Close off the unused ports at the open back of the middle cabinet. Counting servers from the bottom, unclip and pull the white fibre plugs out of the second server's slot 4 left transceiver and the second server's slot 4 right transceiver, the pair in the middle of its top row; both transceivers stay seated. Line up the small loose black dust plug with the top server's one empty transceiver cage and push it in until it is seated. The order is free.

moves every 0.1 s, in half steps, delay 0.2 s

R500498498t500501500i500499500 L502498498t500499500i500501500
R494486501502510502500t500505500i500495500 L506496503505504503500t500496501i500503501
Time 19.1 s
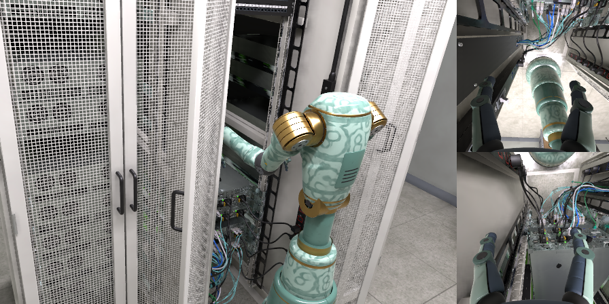C524 R576699652500600500416500446083t500451596i500549597e615652602 L501677603500600500585500553083t500550596i500451597e548649562

R485470506507526507500t500506500i500494500 L512494515510510511500t500487503i500519504e505510489
R473448512510546513500t500511500i500489500 L522492527515518520500t500497500i500505500e507520479
R462428517514566516500t500511500i500489500 L531490536522526525500t500492499i500508499e512526472
R454420520515576520500t500509500i500489500 L536488544526532529500t500494498i500504497e510526466
R452418521511576525500t500506500i500489500 L536488545526532531500t500492499i500507499e501526466
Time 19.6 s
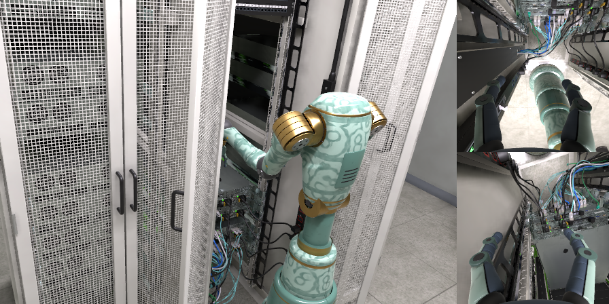C524 R571691654494600506405496470068t500460597i500539597e613652601 L505676608490599509589505545070t500542598i500461599e550651560

R466438515507556519500t500504500i500491500 L527492533519524522500t500493499i500509499e479520466
R486472504503524508500t500505500i500496500 L512496513509510509500t500493500i500505500e454512470
Rt500506500i500497500 Lt500494500i500504500e440504474
R499500496500500500500t500501500i500491499 Lt500498501i500505500e437498478
Rt500513498i500474492 L502498498t500493499i500520496e435492481
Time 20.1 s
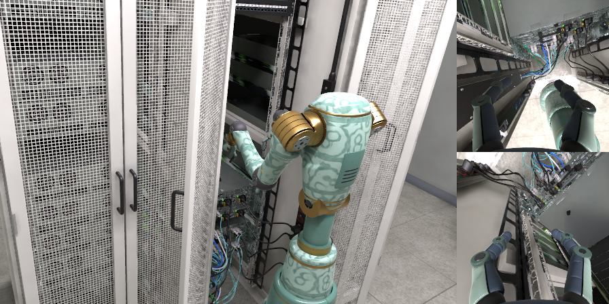C524 R563676659486597519403483517046t500470597i500527597e605650601 L511674616475593529595517528048t500530597i500471597e546657550

R496490501501506504500t500500499i500499500 L504498501503504504500t500499500i500505500e443488483
R479460509504534516500t500500499i500508501 L517494520510514517500t500494499i500505500e472492490
R462430517505562525500t500496501 L531490536518524528500t500495500e498500498
R457418522505572534500 L538488543517526538500e509500507
R455418522501572538500i500503500 L538488545514522543500t500498500i500503500
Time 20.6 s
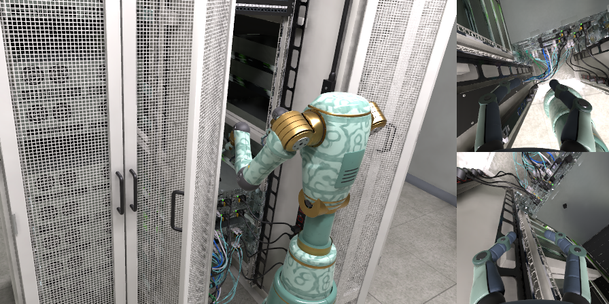C524 R559671660482596523409475534035t500475596i500521597e603649601 L513674620470589535595523522032t500524596i500481596e532656545

R455418522497572541500 L537490547512522545500t500490497i500516495
R455418522498570543500 L537490547512522545500t500499500i500502500
R455418522496568547500 L536488545512522545500t500500501i500496501
R454418520493566549500e465452509 L536490544510520545500
R454418520489562552500e474450516 L536490545504514548500
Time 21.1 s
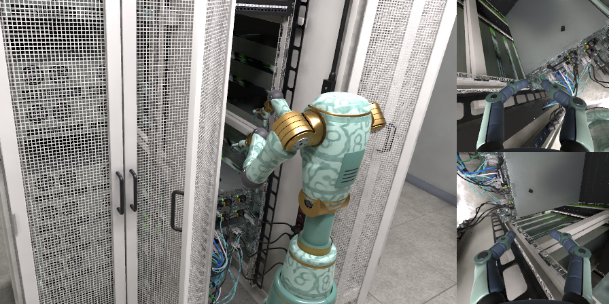C524 R546648668469586540465450580040t500474597i500525597e590639601 L523671633448565555581558507017t500516595i500489595e535656548

R455418522487560554500e481448521 L536490545501508550500
R457418522485560554500e487446524 L534490544501506550500
R457418522483558557500e484442518 L534490544501506550500e530464555
R455418522482554561500e484436516 L536490544501506550500e538456557
R456422518480548559500e486434514 L532490540501504548500e554454555
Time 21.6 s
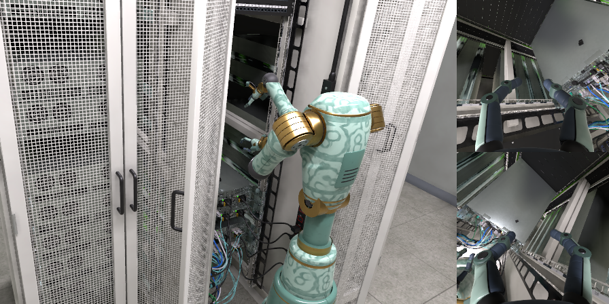C524 R532625675456572554540462584040t500474597i500525597e583626605 L533668647431534564546589502025t500518597i500482597e542651558

R466436515484538549500e489442510 L525492533499504538500
R477456509488526534500 L517494520500504526500
R490476501494514517500 L507496507500502512500
R497492496
hold
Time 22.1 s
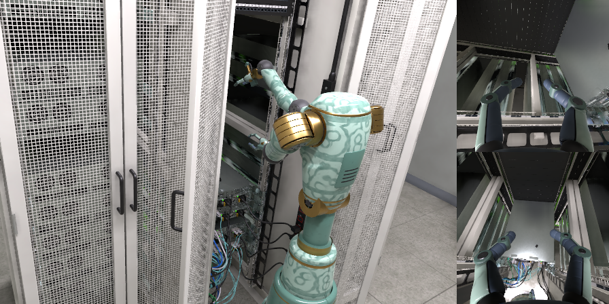C524 R523609680448559562576499565040t500474597i500525597e579611607 L540666656426508567512599501025t500518597i500482597e555640570

L499498494
hold
hold
R503498494
R505498491
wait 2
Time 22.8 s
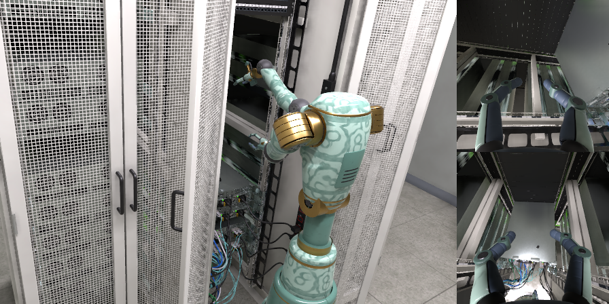C524 R522609680448559562577500564040t500474597i500525597e579611607 L540666657426508567512599501025t500518597i500482597e556639571

hold
R501500496 L499498496
R501504496e500502502 L501504496e506504503
R501512496e500510502 L501512494e504516501
R501520496e498518502 L499520494e502524502
R501528496e498526502 L497526496e500530502
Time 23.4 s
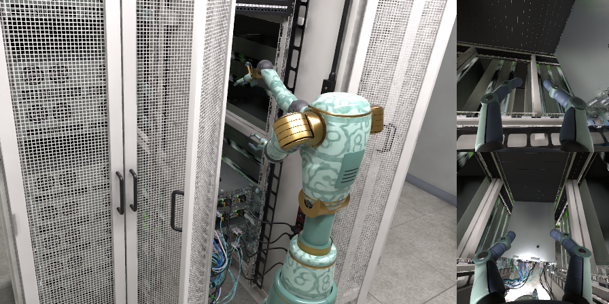C524 R523609680448559562576500564040t500474597i500525597e579612607 L540667657426508567512599501025t500518597i500482597e556640571

R501534496e499534504 L499532496e501536504
R501540496e499538504 L499538496e505536503
R501546496e498542502 L499544496e511532507
R501542496e498540502 L501542496e507534505
R502536498e499536504 L501536496e500540502
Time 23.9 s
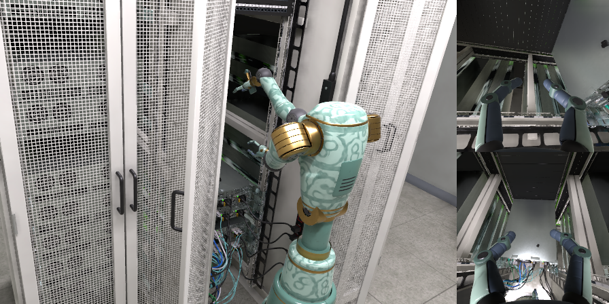C524 R523618680448559562576500564040t500474597i500525597e578622607 L540676657426508567512599501025t500518597i500482597e556649570

R501538496e499538504 L499536494e498542502
R501536496e498536502 L499534494e496540503
R499536496e498536502 L499534496e498538502
R499534496e499536504 L501532496e498540502
R501536496e499538504 L501536496e498540502
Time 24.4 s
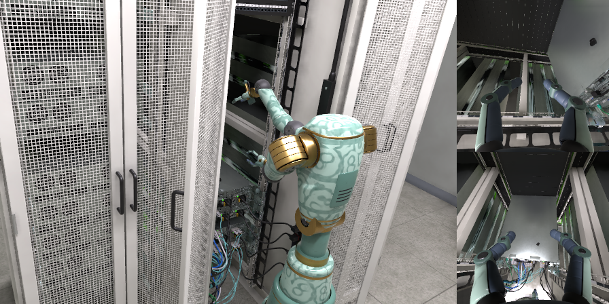C524 R523630680448559562576500564040t500474597i500525597e577634607 L540688656426508567512599501025t500518597i500482597e556661570

R501536496e497538505 L499536496e496540503
R502540498e496540503 L499536496e498542502
R502538498e496538503 L499536496e498542502
R501536496e497538505 L499536496e496542503
R501536496e499538504 L499534496e496542503
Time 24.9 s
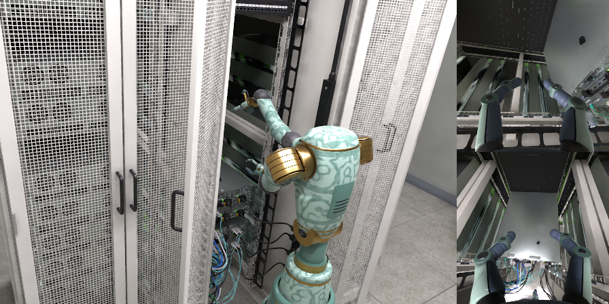C524 R523641680448559562576500564040t500474597i500525597e576646607 L540699656426508567512599501025t500518597i500482597e556673570

R501536496e499538504 L499534496e498542502
R501536496e497538505 L501536496e498540502
R502536498e497538505 L501536496e498542502
R502536498e497538505 L499534496e498542502
R499536496e497538505 L499534496e498540502
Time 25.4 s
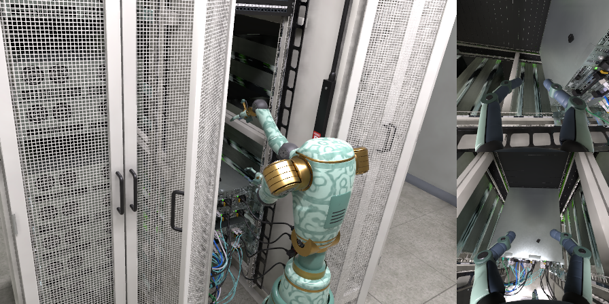C524 R523652680448559562576500564040t500474597i500525597e575658607 L540709656426508567512599501025t500518597i500482597e554686570

R499536496e497538505 L499536496e499540504
R501536496e497540505 L499536496e498542502
R502536498e497540505 L499534496e496542503
R502536498e497538505 L500534498e496540503
R501532496e497538505 L500532498e499542504
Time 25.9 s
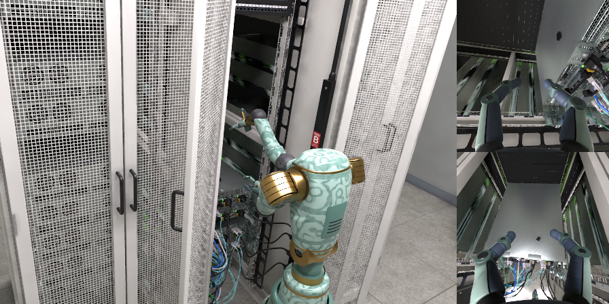C524 R523663680448559562577500564040t500474597i500525597e574670608 L540720656426508567512599501025t500518597i500482597e554698569

R499536496e497540505 L502534498e498542502
R499536496e497540505 L501536496e498542502
R502536498e497540505 L500534498e498542502
R502536498e495540505 L500536498e498542502
R502536498498500500500e495540505 L499536496e498544502
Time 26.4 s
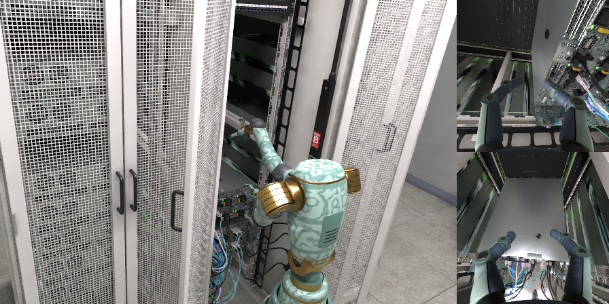C524 R522673680448559562576500564040t500474597i500525597e573682608 L540730656426508567512599501025t500518597i500482597e553711569

R501536496e495540505 L499536496e498544502
R501536496e495542505 L500536498e498542502
R502534498e495542505 L500534498e498544502
R502534498e495542505 L501536496e498544502
R499534496e494542503 L501536496e498544502
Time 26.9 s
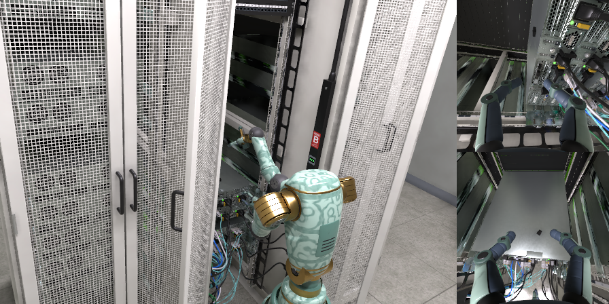C524 R523684680448559561576500564040t500474597i500525597e572694608 L540741656426508567512599501025t500518597i500482597e552723569

R499532496502500500500e494542503 L500532498e500544502
R502528498e493540505 L500528498e500544502
R502522498e493532507 L500520498e498542500
R501514496e495522505 L500514498e500528502
R501506496e496510503 Le502512502
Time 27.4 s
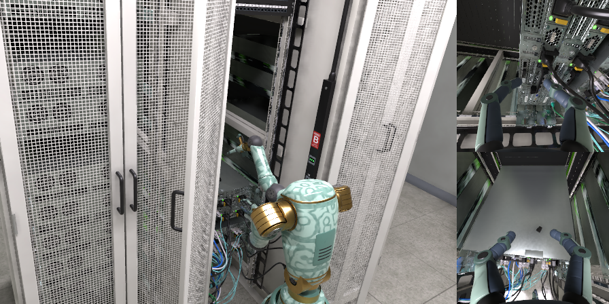C524 R523693680448559562576500564040t500474597i500525597e570706609 L540751656426508567512599501025t500518597i500482597e552736568

hold
hold
hold
hold
hold
hold
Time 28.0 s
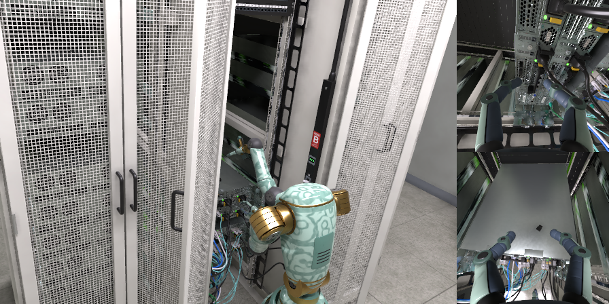C524 R523695680448559562576500564040t500474597i500525597e569709609 L540753656426508567512599501025t500518597i500482597e552741568

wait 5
R502500498 L500500498
R500510498e498510500 L500510498e504510501
R500524500e494524501 L500524498e508528501
R500538500e492540501 L500538498e506542501
R500548498e492548501 L500546498e504546501
R500552498e494552499 L500552498e505544503
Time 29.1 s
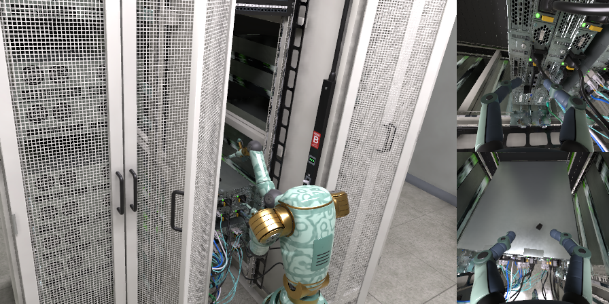C524 R523700680448559562577500564040t500474597i500525597e568712609 L540757656426508567512599501025t500518597i500482597e553744568

R502546498e494548503 L502546498e503542504
R502538498e495544505 L502538498e502544502
R500536498e495544507 L500536498e500544502
R500536498500500500500e497544508 L500536498e500544502
R502534498e497544508 L500534498e500544502
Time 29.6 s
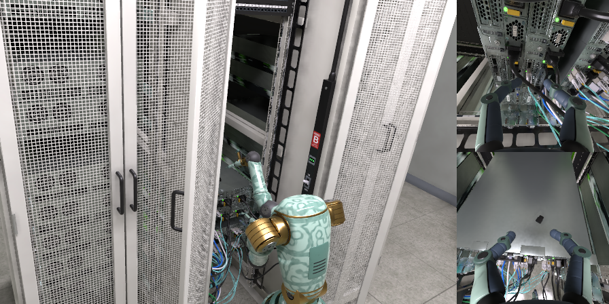C524 R523713680448559562576500564040t500474597i500525597e566726609 L540771656426508567512599501025t500518597i500482597e554757567

R502536498e497544508 L502534498e500544502
R501536496e497544508 L500534498e500544502
R501534496e497544508 L500534498e502544502
R502530498e495542509 L500530498e502544502
R502520498e493536511 L500522498e502544502
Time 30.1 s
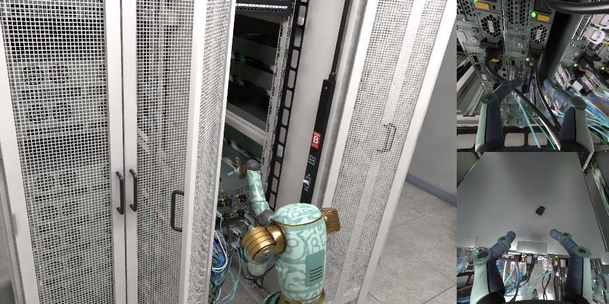C524 R523724680448559562577500564040t500474597i500525597e565739610 L540781656426508567512599501025t500518597i500482597e554770567

R501506496e495520509 Le502528502
R501498496
R499496496502500502500
R500500498
R500502500500500500500
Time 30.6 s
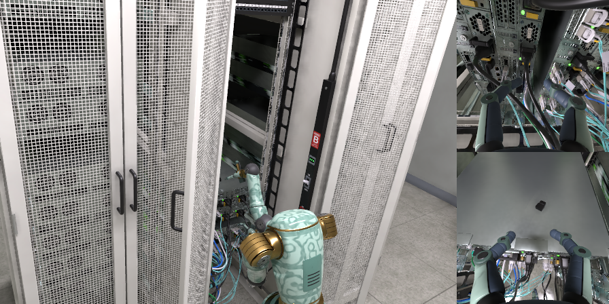C524 R523727679448559562577500564040t500474597i500525597e563746612 L540785656426508567512599501025t500518597i500482597e555779566

hold
L494510499500502502500
R502498498 L486524500501504506500e473500506
L478542501499508508500e460500505
L468560502499512510500
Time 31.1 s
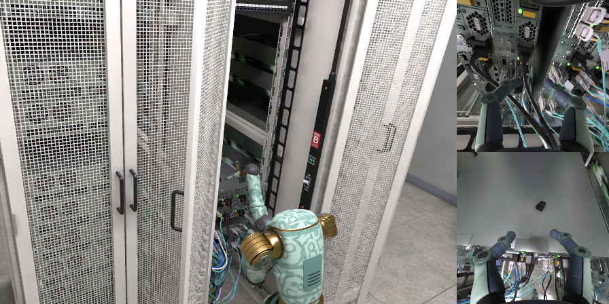C524 R523728680448559562576500564040t500474597i500525597e564746612 L539787656427507568510599501025t500518597i500482597e554779566

L462562501499512510500
L458556500497512510500
L453538498
L445520497500502502500
L443506500
